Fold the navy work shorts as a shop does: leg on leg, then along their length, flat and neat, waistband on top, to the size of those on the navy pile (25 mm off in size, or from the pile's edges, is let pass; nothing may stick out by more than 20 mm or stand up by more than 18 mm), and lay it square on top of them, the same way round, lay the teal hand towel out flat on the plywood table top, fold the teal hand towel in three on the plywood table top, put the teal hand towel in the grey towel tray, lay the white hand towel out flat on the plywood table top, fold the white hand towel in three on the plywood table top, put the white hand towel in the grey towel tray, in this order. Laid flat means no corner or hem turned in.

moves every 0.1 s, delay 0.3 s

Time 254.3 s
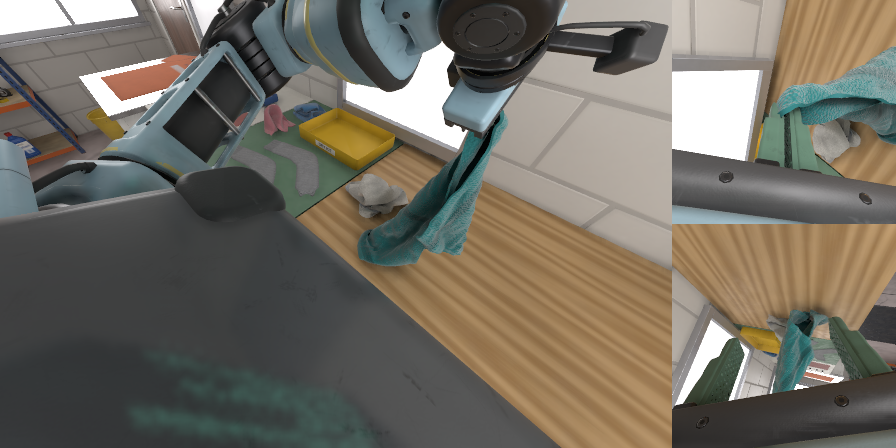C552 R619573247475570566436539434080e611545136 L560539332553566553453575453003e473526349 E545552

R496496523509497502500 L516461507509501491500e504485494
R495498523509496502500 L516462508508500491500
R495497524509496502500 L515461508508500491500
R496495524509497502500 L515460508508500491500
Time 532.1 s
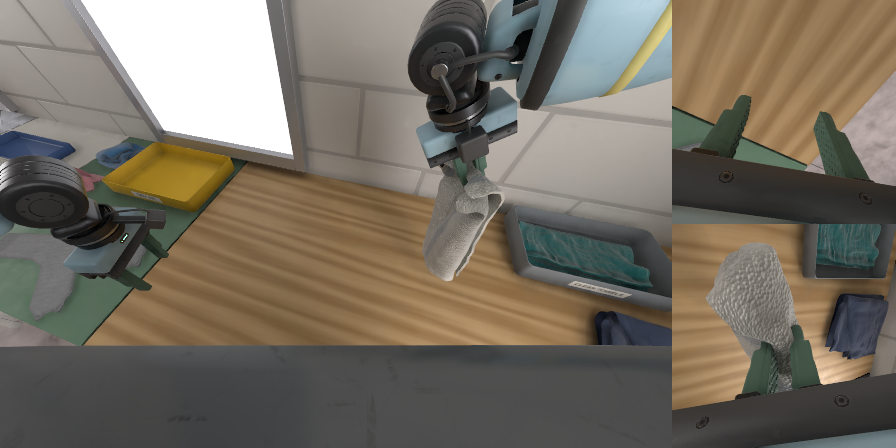C552 R561566324554584500584446499012e597502287 L411604302500600500500500400060e358541247 E500552

hold
hold
hold
hold
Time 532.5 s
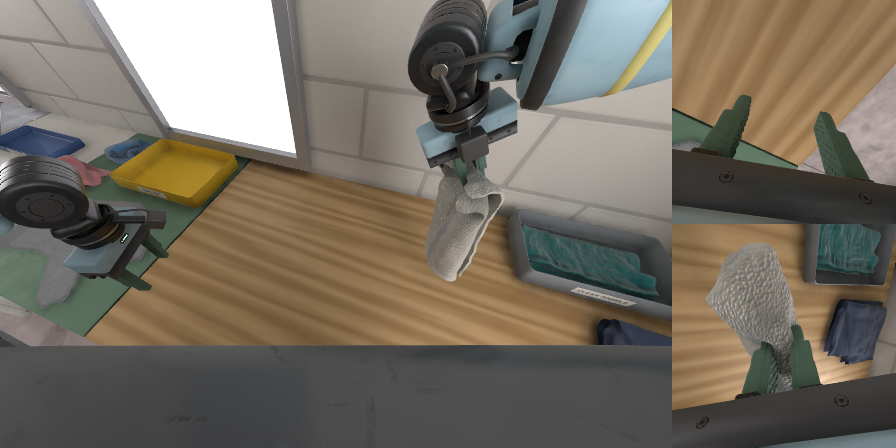C552 R561566324554584500584446499012e598502287 L411604302500600500500500400060e359541246 E500552

hold
hold
hold
E491499
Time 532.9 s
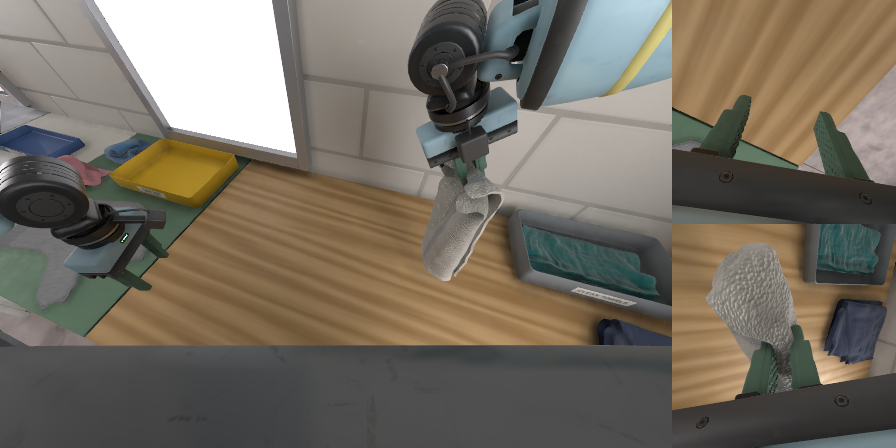C552 R561566324554584500584446499012e598502287 L411604302500600500500500400060e359541246 E500552

E467495
E433490
E400486
E377483
